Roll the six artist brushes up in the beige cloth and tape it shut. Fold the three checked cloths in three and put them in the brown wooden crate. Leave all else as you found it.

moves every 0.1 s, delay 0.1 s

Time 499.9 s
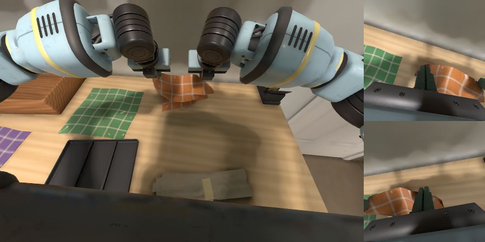C555 R521573353503579561600500496002e589541290 L479571354502579561600500497002e404536298 E505555

R499486510506500500500 L500486510506500500500e501495500
R500486510505500500500 L500486510505500500500e501495500
R501492506503500500500 L501492506503500500500e501496500
R500497502 L501497502
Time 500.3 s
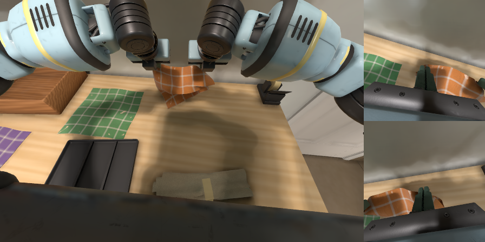C555 R521568357503575566600500496002e589539290 L480566357502575566600500497002e405534299 E505555

L500500500
hold
hold
hold
R500493491 L500492492
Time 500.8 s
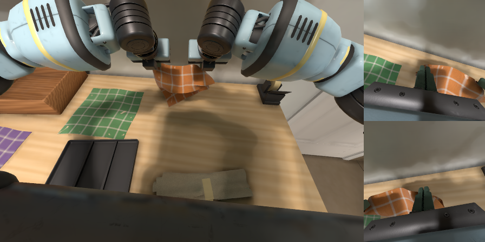C555 R521568357503575567600500496002e589540290 L480567357502575567600500497002e405534299 E505555

R500485483 L500484483
R501480479 L500480479
R500482479500500499500 L499481480
R500482480 L499482481
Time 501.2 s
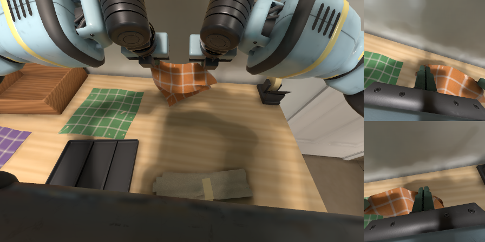C555 R521561349503574567600500496002e591536289 L479559349502574567600500497002e403531298 E505555

R500483480e503488498 L499482480
R500487477e504488497 L500486477e498490497
R499491475499500500500 L500490475499500500500e498490497
R499492474 L500492475e498490497
